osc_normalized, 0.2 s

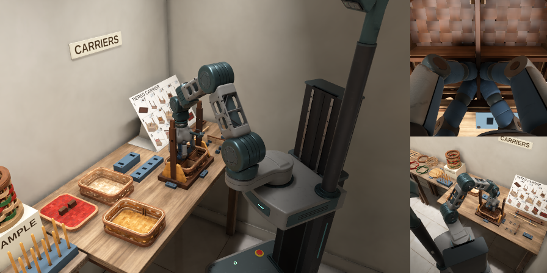R 292 -359 869, -1 0 -100, 99 -14 -1, 7, tips 0 -13 156, 12 0 157, 0 12 157, -13 0 157. Base. Camera 739 766 1646, -39 -78 -49, -90 44 2

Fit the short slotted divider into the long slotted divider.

[0.000, 0.000, 0.000, 0.000, 0.000, 0.000, 1.00, 0.000, -0.032, 0.022, 0.063, 0.000, 0.043, 0.000, 0.056, 0.043, -0.061, 0.000, 0.045, 0.000, 0.000, 0.000]
